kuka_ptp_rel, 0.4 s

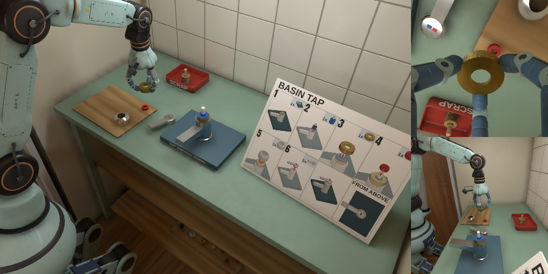R joints 1 10 94 0 64 -87, 465 -6 138, 1 0 -100, 7 100 0, 40, tips 0 -27 146, 26 15 146, -23 14 146. Torso joints 143. Base. Camera -186 -751 823, 58 43 -69, 60 -80 0

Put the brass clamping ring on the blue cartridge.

PTP_REL {A1 10.95, A2 1.36, A3 -6.02, A4 2.45, A5 5.05, A6 -30.00}
GRIP(25.1)
